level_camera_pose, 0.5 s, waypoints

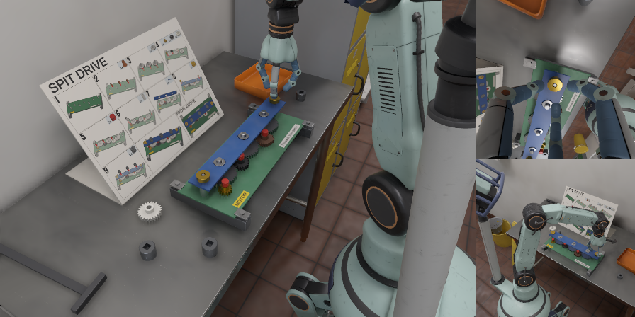R 108 513 858, 1 100 -1, 73 -1 -68, 42, tips 0 -29 147, 25 15 146, -25 15 146. Base. Camera 1499, 1 67 75, 100 -1 0
R527628465501600499573499432042t500500500i500500500m500500500 B500500500

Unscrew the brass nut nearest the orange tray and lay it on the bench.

R527633465500600499573499432041t500502500i498499500m502499500
